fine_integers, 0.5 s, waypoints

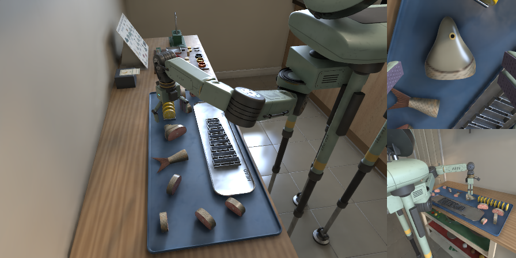R 704 -88 96, 0 0 -100, -89 -45 0, 120. Base. Camera 708 758 700, -9 -77 -63, -99 14 -2
70378,-8760,9566,26746,-16433,9,11992,0,0,0

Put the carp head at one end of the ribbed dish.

70733,-8438,8907,27236,-15609,10,11997,0,-4,0
